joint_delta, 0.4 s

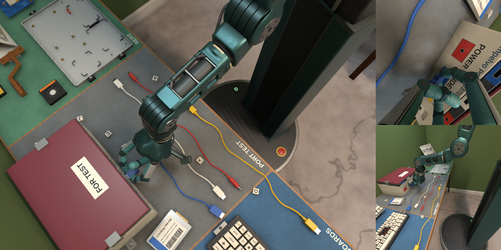R joints -12 7 72 0 -72 1, 512 90 840, 71 14 -69, 67 13 73, 27, tips 0 30 106, 14 8 150, -16 9 151. Torso joints 836. Base. Camera 444 300 1594, -15 -31 -94, -87 50 -3

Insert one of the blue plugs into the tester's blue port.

R500488519500498500485t500500500i477487485m525486484 B500500500
